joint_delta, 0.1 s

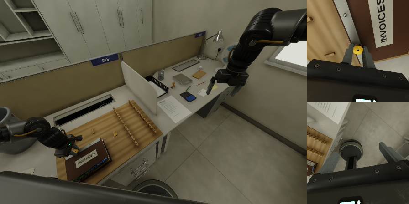R joints 125 28 -126 90 -72 30 147, 569 -284 428, 0 0 -100, 0 -100 0, 110. L joints 26 82 -61 113 -59 -20 36, 287 521 98, 0 0 -100, -98 -22 0, 24. Torso joints 830. Base. Camera 130 11 777, 69 8 -72, 12 -99 0

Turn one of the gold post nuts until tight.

L502500497499501504214476 B500500500
